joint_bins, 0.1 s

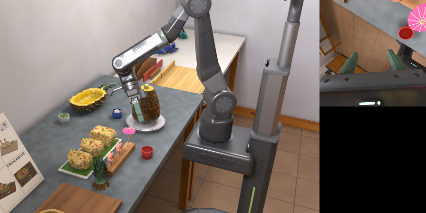R joints -32 26 97 35 77 -9, 319 244 1056, -49 35 -80, 30 -79 -54, 70. Torso joints 513. Base. Camera -180 1444 1807, 29 -83 -47, -93 -35 4

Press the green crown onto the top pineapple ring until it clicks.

113 134 117 113 126 136 161 128 128 128 128
